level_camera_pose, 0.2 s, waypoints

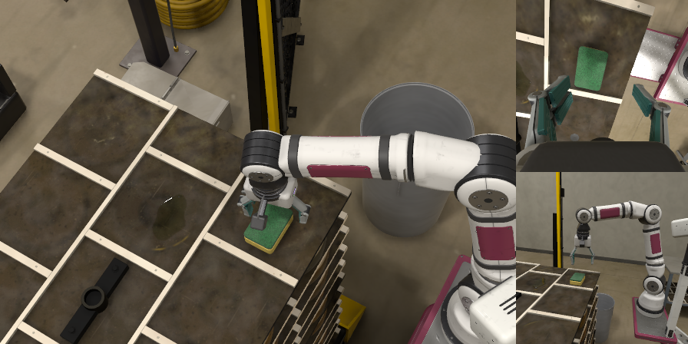R -56 1381 654, 4 100 8, 95 -1 -30, 92. Camera 2621, -6 88 47, 100 7 0
R486845414504600508595499470092

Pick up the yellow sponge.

R481849415504600508590500457092
